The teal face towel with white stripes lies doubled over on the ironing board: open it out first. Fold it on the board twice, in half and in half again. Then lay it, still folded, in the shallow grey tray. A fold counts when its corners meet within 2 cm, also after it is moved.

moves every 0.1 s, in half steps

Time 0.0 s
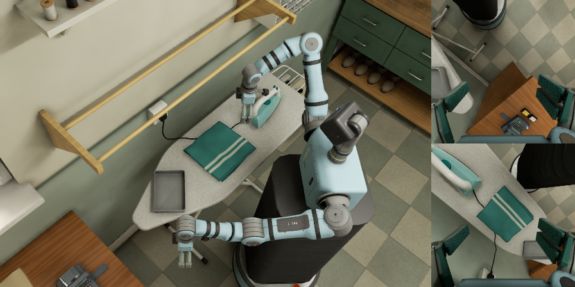C557 R557848519500600500502500400120e609765536 L498888380500600500502500400120e556845381

hold
hold
R499502496497506500500
R496504487491514503500
R493506479487522504500
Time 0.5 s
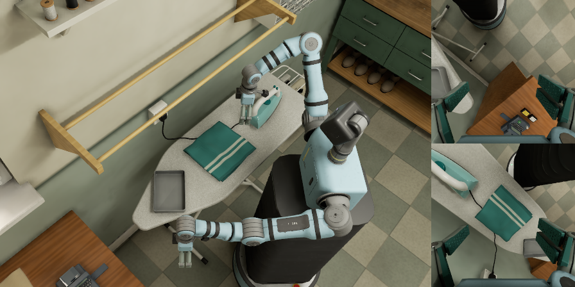C557 R556849517499600496496496400120e609766536 L498888380500600500502500400120e556844381

R492508472482530504500
R490508463474540502500
R487508457467550501500
R483504450462558500500
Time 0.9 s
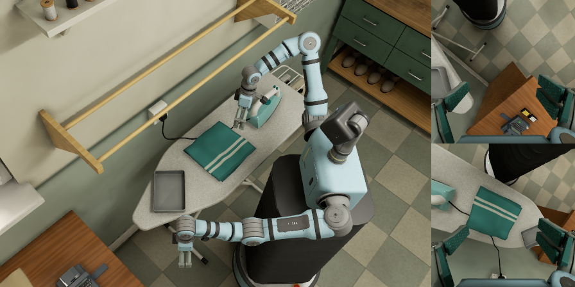C557 R554851509494598479466478409120e609769540 L498888380500600500502500400120e556844381

R479500443455566496500
R476494440448574492500
R472490438441582484500
R466482438436586476500
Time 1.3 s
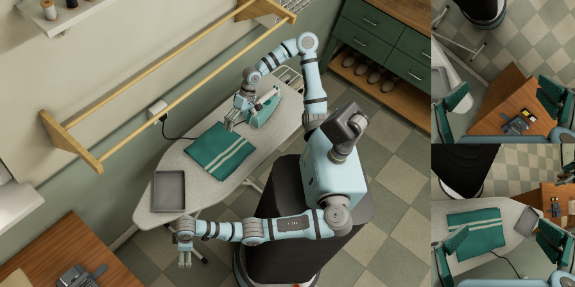C557 R549850497482585451423457453120e610777547 L498888380500600500502500400120e556844381

R460474441427592467500
R457466447420594457500
R454458455412594448500
R451454466405594438500
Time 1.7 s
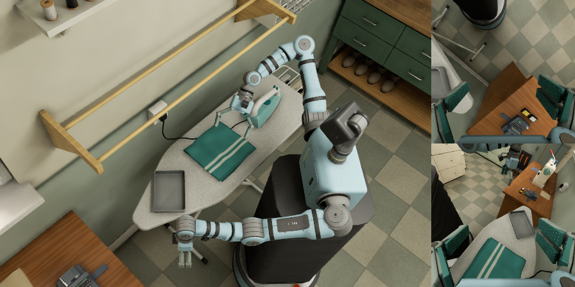C557 R541844487467563430406476523120e611789554 L498888380500600500502500400120e556844381

R447452479396592428500
R446454493390586422500
R443458507381582412500
R444464520374576408500e512596522
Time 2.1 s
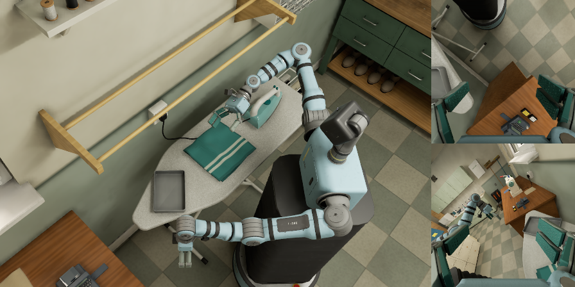C557 R530834485444529422447559561120e613805560 L498888380500600500502500400120e556844381

R447478531367570403500e514600517
R452490540361562403500
R456506547355556400500
R463524549354550402500e510596496
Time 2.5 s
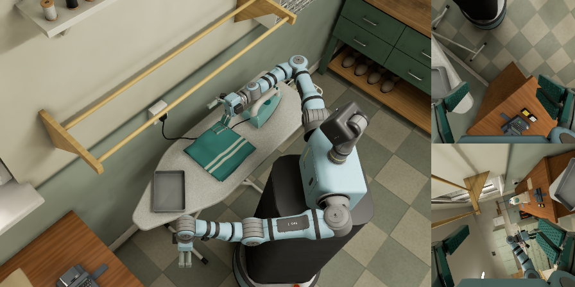C557 R519833494421505440530590468120e615825562 L498888380500600500502500400120e556845381

R471540545354546404500e510592488
R478552540352544409500
R486566532355540412500
R492576524355540414500
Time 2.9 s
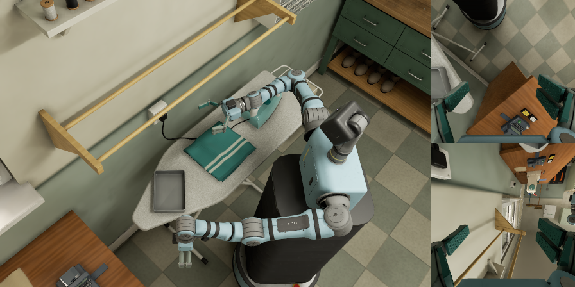C557 R515845502409509460539487409120e617843559 L498888380500600500502500400120e556844381

R498586518362544419500
R504596521373550422500
R509604530386560424500
R515604539408566430500
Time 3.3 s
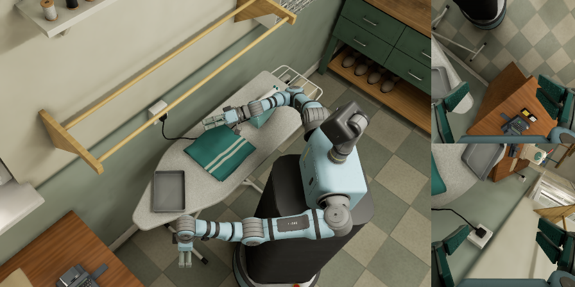C557 R516865507408532479481413454120e619860551 L498888380500600500502500400120e556844381

R522598543428570439500
R529586542443568446500
R536576535452566452500
R540564525461560459500
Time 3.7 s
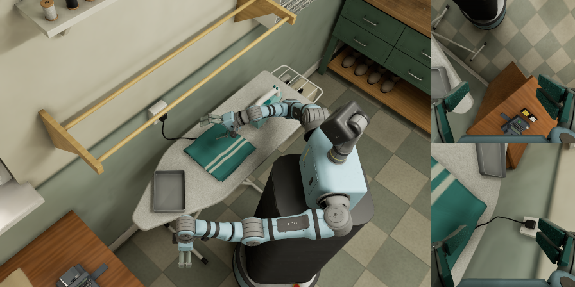C557 R522882515420560501440420510120e616871541 L498888380500600500502500400120e556844381

R543556517466558464500
R544546511470552468500
R541538505475546471500
R538532502479540475500
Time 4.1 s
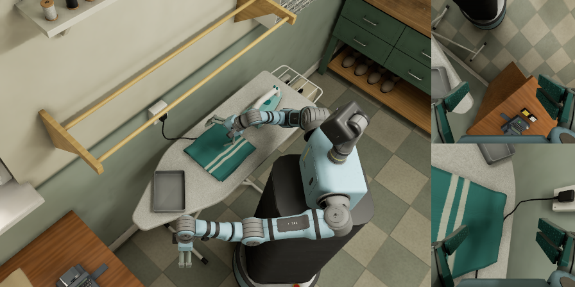C557 R531892516437577512436441548120e613878533 L498888380500600500502500400120e556844381

R535524499485534478500
R528518498489528483500
R520510498492520488500
R514506500496512493500
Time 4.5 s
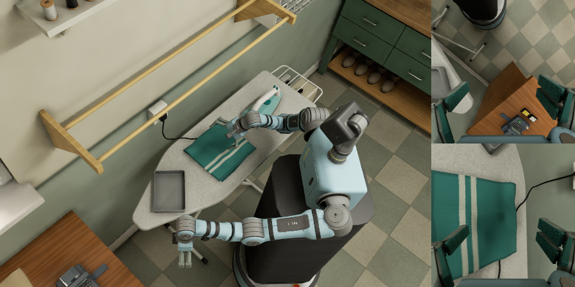C557 R536896515448584515440452564120e611882527 L498888380500600500502500400120e556844381

R506502503
hold
hold
hold
hold
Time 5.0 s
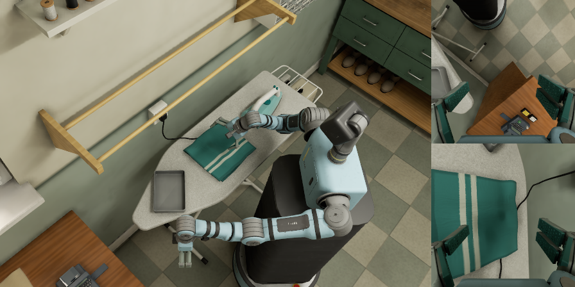C557 R537896516449585515440452565120e611882527 L498888380500600500502500400120e556844381

R500500500 L501496499
Re506494494 L501490499e500490500
R500502500e513488490 L500480500e500480500
Re519480488 L500470500e500470500
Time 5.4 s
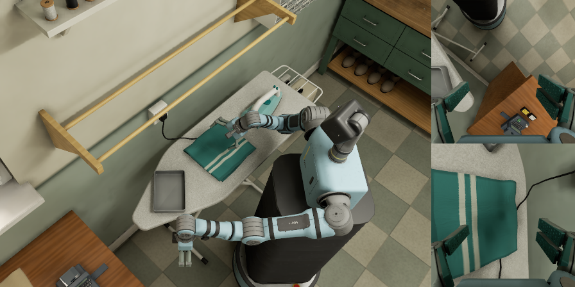C557 R536896516449585516440452565120e611881526 L498885380500600500502500400120e556842381

Re523476486 L501466501e500466500
Re524470485 L500462500e500462500
Re524470485 L500464500e500460500
R501500499e520474486 L501468499e500466500
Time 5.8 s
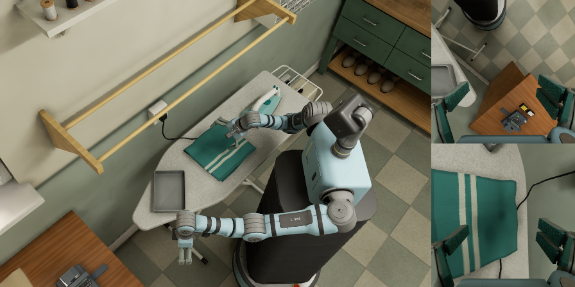C557 R536896516449585516440452565120e616876523 L498877380500600500502500400120e556835381

Re514478489 L501474499e500474500
R501498499e510484493 L500480500e500480500
Re506490497 Le500490500
hold
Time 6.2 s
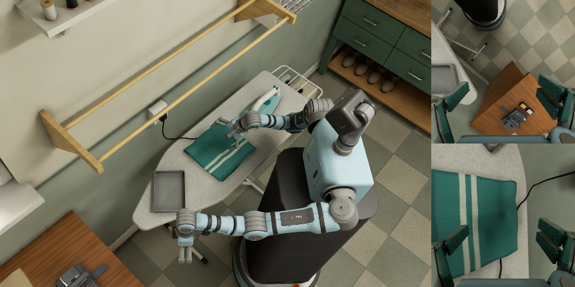C557 R537896515449585516440452565120e618872521 L498874380500600500502500400120e556830381

hold
hold
hold
R513514488495502486489
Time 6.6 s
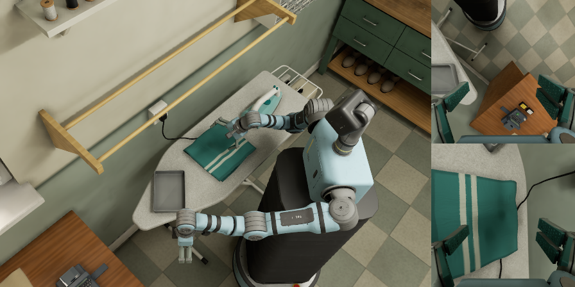C557 R537896516449585515440452565120e619872521 L498874380500600500502500400120e556831381

R528530474489502471479
R533540465485500464500
R532538464487498466484
R532538464487498471500
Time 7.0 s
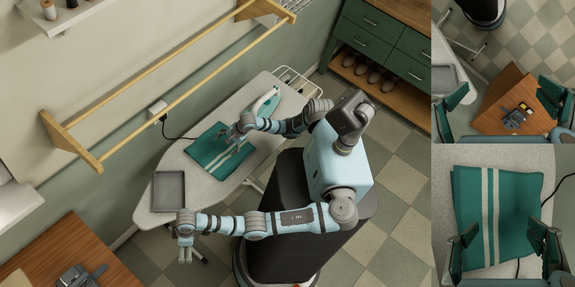C557 R543903509469595508432472568092e614874516 L498874380500600500502500400120e556831381

R533538465489500480486
R538540467489500483500
R535540470491500481500
R519534479491500476500
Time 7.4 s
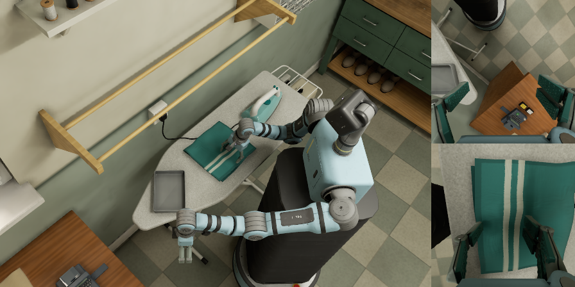C557 R550913502484599500429489570078e615876510 L498874380500600500502500400120e556831381

R504528493492500469500
R496514498495498477500
R496504501
R499498501500500500500
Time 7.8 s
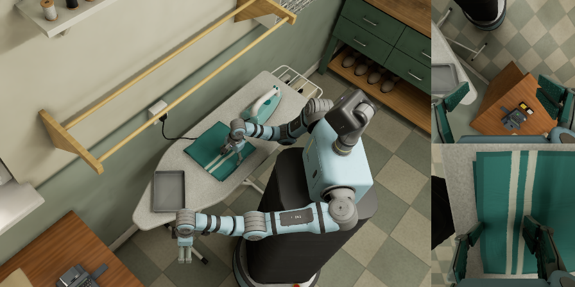C557 R550916502497600497428500569078e609876508 L498874380500600500502500400120e556831381

hold
R503498500
hold
R500504500
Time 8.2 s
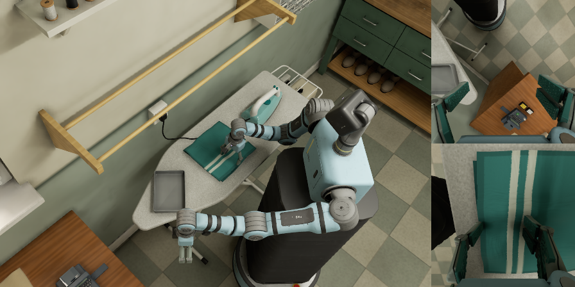C557 R550915502497600497428500569078e609876508 L498874380500600500502500400120e556831381

R500510500
R500512500
R500512500
R500512500
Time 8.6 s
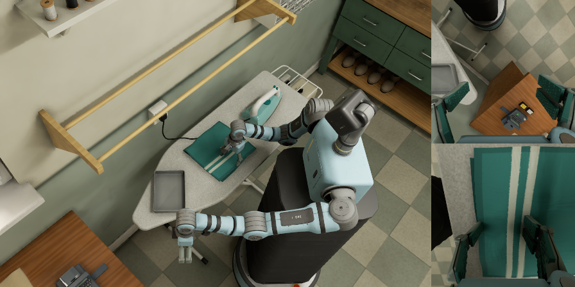C557 R550918502497600497428500569078e609876508 L498874380500600500502500400120e556831381

R501512499
R500500500
hold
hold
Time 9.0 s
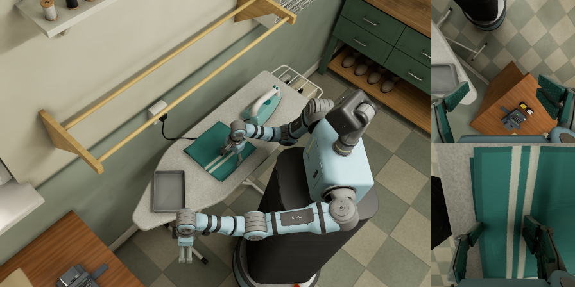C557 R550918502497600497428500569078e609876507 L498874380500600500502500400120e556831381

hold
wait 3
R503502500
R504504499
R513504490
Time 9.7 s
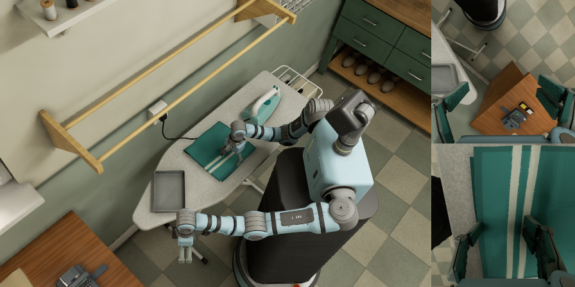C557 R550918502496600497428499569078e610876507 L498874380500600500502500400120e556831381

R523502481
R528502474
R529502472
R529502472
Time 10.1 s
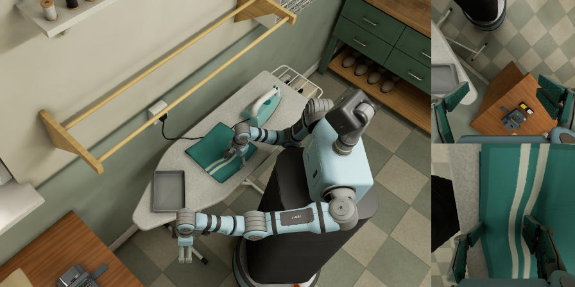C557 R554918498496600497428499569077e614878503 L498874380500600500502500400120e556831381

R529502472
R529502472
R528502474499500499490
R519500482499500499490
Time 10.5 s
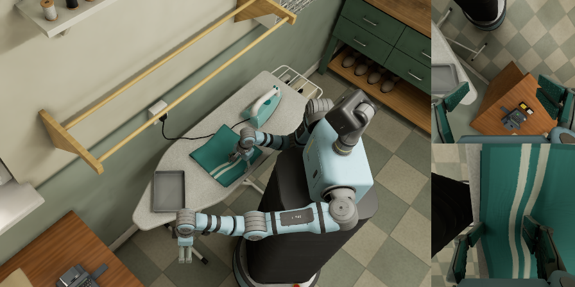C557 R560918492496600498428499569073e619879498 L498874380500600500502500400120e556831381

R509498492499500499490
R503498497499500499490
R501498499500500500490
R501500499500500500490
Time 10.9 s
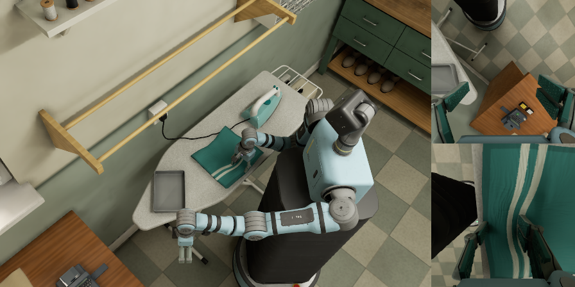C557 R561917491496600498428499569057e620879497 L498874380500600500502500400120e556831381

R501502499500500500490
R501502499500500500490
R501502499500500500490
R501504499500500500490
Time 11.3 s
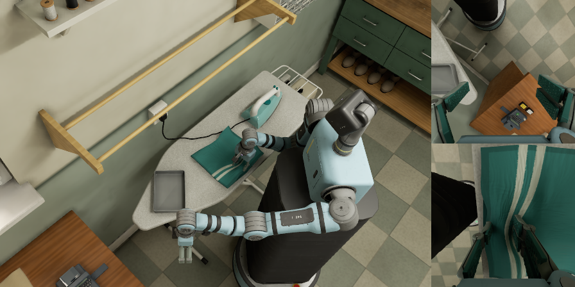C557 R561917491495600498428498569038e620880496 L498874380500600500502500400120e556831381

R501504499500500500490
R501504499500500500490
R501504499499500499490
R501504499499500499490
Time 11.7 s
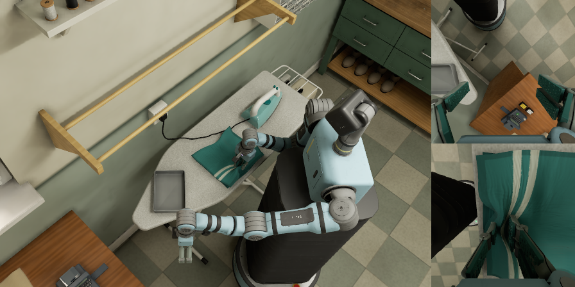C557 R561917491495600499427497569020e620880496 L498874380500600500502500400120e556831381

R501506499499500499490
R501506499499502499493
R501506499499502499495
hold
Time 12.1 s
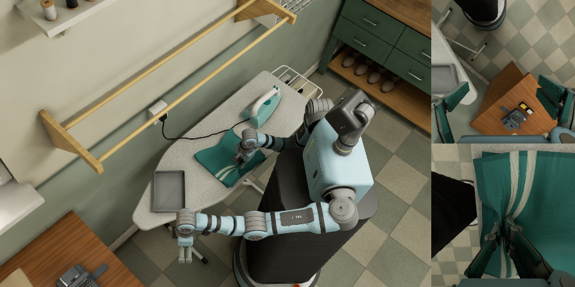C557 R561917492496600499428498569006e620880496 L498874380500600500502500400120e556831381

R503504497499500501500
hold
R503504497499500499490
R503504497499500499500
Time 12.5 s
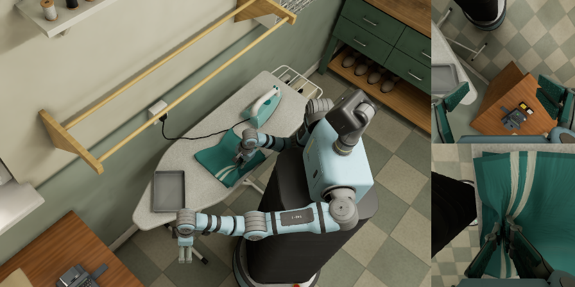C557 R561917492495600499427498569005e620880496 L498874380500600500502500400120e556831381

hold
hold
R500500500498502504500
R494480511497502523500
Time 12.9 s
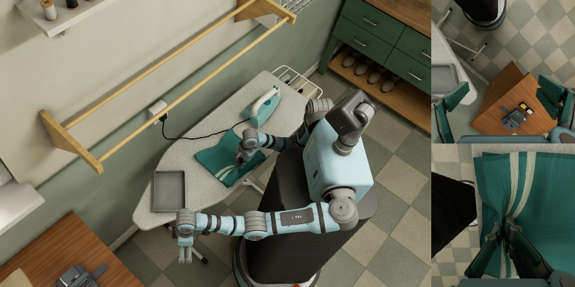C557 R561917492493600498428496569005e620880496 L498874380500600500502500400120e556831381

R485456522495500541500
R477442528496498540500
R475442526501498527500
R483462517501500513500
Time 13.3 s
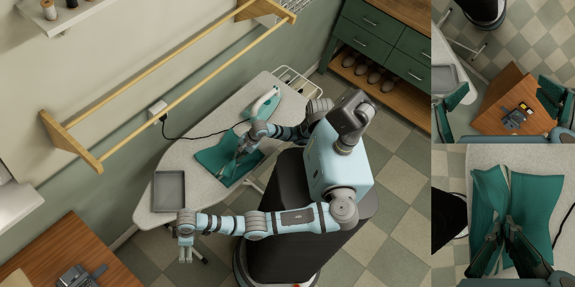C557 R557906497471596497430481569005e626877509 L498874380500600500502500400120e556830381

hold
R497496500501500501500
hold
hold
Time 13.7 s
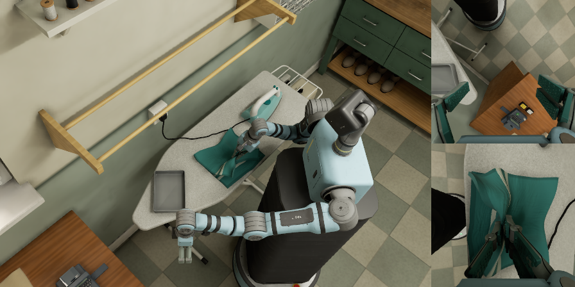C557 R556905497470595497430480569005e626877511 L498874380500600500502500400120e556831381

hold
hold
R500500500501500501500
R500500500
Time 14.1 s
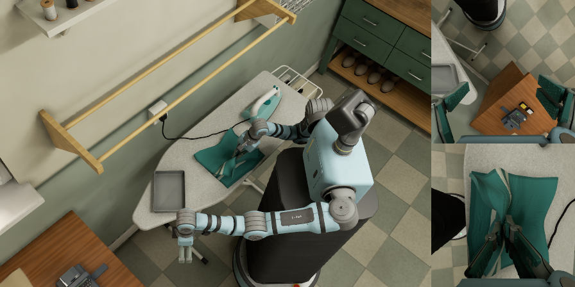C557 R556905497470595497430480569005e626877510 L498874380500600500502500400120e556831381

hold
hold
hold
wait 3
R480472522507502519500
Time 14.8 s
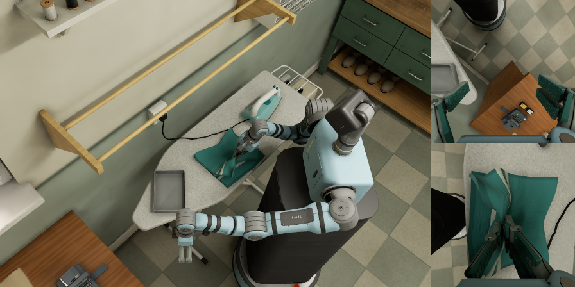C557 R556905497470595497430480568005e626877510 L498874380500600500502500400120e556831381

R459442541513502534500
R448428552516502526500
R445430555515504510500
R438432556515506505500
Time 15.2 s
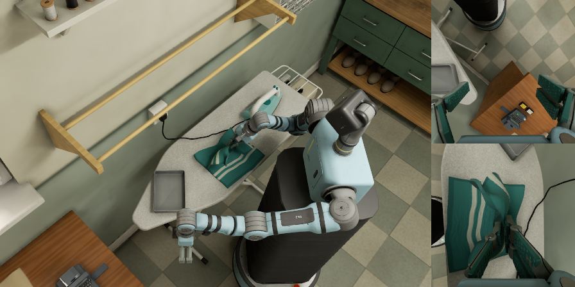C557 R547892507456590506435464567005e619872521 L498874380500600500502500400120e556831381

R436438558515506505500
R435446559514504503500
R432450565510502502500
R430456566507502502500
